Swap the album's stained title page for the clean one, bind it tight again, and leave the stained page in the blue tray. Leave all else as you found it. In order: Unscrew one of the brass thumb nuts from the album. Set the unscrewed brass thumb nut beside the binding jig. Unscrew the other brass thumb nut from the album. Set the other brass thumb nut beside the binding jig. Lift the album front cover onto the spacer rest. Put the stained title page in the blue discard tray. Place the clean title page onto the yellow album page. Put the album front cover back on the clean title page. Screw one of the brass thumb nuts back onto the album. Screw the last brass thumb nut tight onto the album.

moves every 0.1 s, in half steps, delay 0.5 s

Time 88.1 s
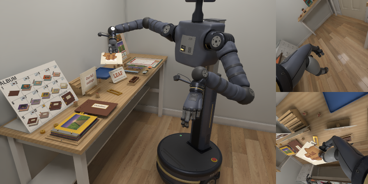C523 R444596661507524403496597524000t515542624i525552625m506553625r490543556l478542551e519548726 L552629460500600501544499590049t515485625i523421626m506421625r490460566l479461560e633616500

R449538565515516505500i493481491m499481488
R435530555509512504500
R436536558510512502500
R447546564514516503500
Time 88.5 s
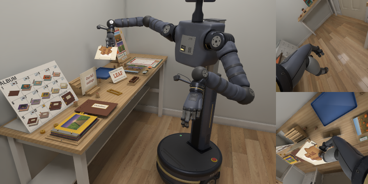C523 R436589679493536407497593536000t515542624i525552625m506553625r490543556l478542551e521545726 L552629460500600501544499590049t515485625i523421626m506421625r490460566l479461560e633616500

R467552569513516505500
R486554573511514504500
R508560577510510502500
R522560576
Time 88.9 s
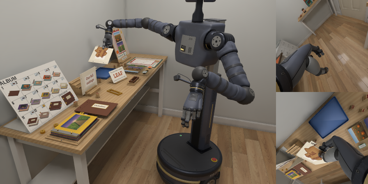C523 R424596694482545413498589546000t515542624i526552626m505553625r490543556l478542551e513557723 L552629460500600501544499590049t515485625i523421626m506421625r490460566l479461560e633616500

R523548562
R517532545
R511518523
R506508510
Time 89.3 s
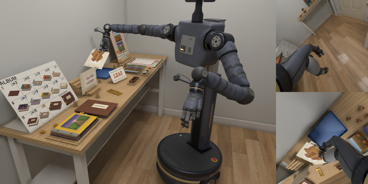C523 R418609710472552419502584554000t515542624i526552626m505553625r490543556l478542551e512561722 L552629460500600501544499590049t515485625i523421626m506421625r490460566l479461560e633616500

R502502502
R502502500
hold
Rt508534481i493481490
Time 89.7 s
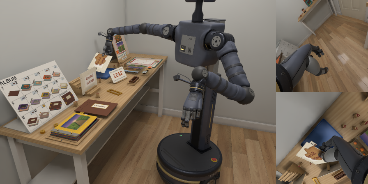C523 R422618722471553420502584555000t515542624i526552626m505553625r490543556l478542551e513560723 L552629460500600501544499590049t515485625i523421626m506421625r490460566l479461560e633616500

hold
hold
R502508517506498499500i494479489
R508520530513498499500
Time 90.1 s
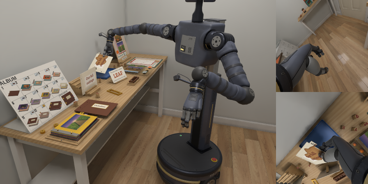C523 R423619723471553420502584555000t515542624i526552626m505553625r490543556l478542551e513559723 L552629460500600501544499590049t515485625i523421626m506421625r490460566l479461560e633616500

R507538524513498499500
R503550513511498498500
R501542504509498498500
R500524502504500499500
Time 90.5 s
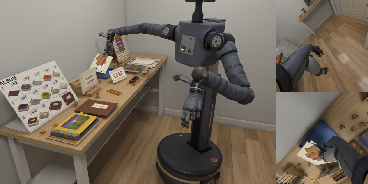C523 R423619723471554421502583556000t515542624i523552626m505552625r490543556l478542551e513560723 L552629460500600501544499590049t515485625i523421626m506421625r490460566l479461560e633616500

R500510500
hold
hold
hold
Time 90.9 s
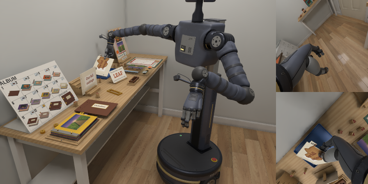C523 R424628728473561425502578563000t515542624i524552626m505552625r490543556l478542551e512564722 L552629460500600501544499590049t515485625i523421626m506421625r490460566l479461560e633616500

R502506502498498500500t504518492i497489495m500490495
R503510503498496498500t499500500i500499500m500499500
R503518505507496495500t500499500i500502500m500501500
R505526507515498495500t500498500i500503500m499503500
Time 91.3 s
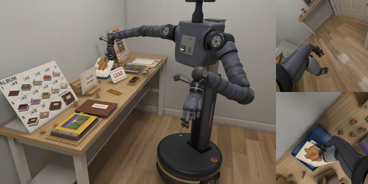C523 R424630728473562426503577564000t515542624i524552626m505552625r490543556l478542551e512565722 L552629460500600501544499590049t515485625i523421626m506421625r490460566l479461560e633616500

R505532507520500494500t500497500i500504500m499504500
R503534507522500493500t500492500i499508499m500508500r500499502l500499501
R502536502522500493500t500483500i500516499m500515500r500496503l501497503
R502538502524500491500t500483500i499518499m501517500r500498506l500499504
